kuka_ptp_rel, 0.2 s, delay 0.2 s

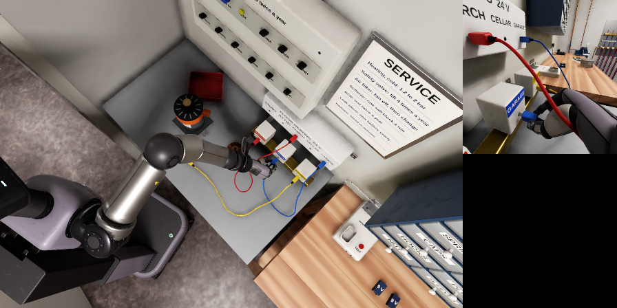R joints 122 6 -21 99 65 31 43, 539 -433 88, 68 -23 -70, -32 -95 0, 3, tips 12 28 105, 13 50 106, 6 38 53, -8 36 47. Torso joints 845. Base. Camera 232 -443 1154, 23 14 -96, 53 -85 1

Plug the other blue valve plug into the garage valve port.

GRIP(0.0)
SET_thumb({thumb_x 0.5, thumb_y 3.2, thumb_z -1.1})
SET_index({index_x 1.0, index_y -4.0, index_z -1.0})
SET_base({forward -0.3, left 0.1, turn_left -0.04})
